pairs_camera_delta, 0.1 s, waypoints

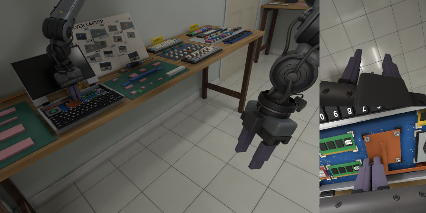R -371 -43 883, 9 83 55, -72 44 -55, 7. L 208 114 466, -17 86 48, -26 -51 82, 43. Base. Camera 446, -8 -83 -55

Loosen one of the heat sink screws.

R: position x=+0 y=+0 z=+1 rotation rx=+0.2 ry=+0.4 rz=+0.4 grip=+6 | L: position x=+0 y=+1 z=+1 rotation rx=+0.1 ry=-0.2 rz=+0.1 | base forward=+0 left=+0 turn_left=+0.0
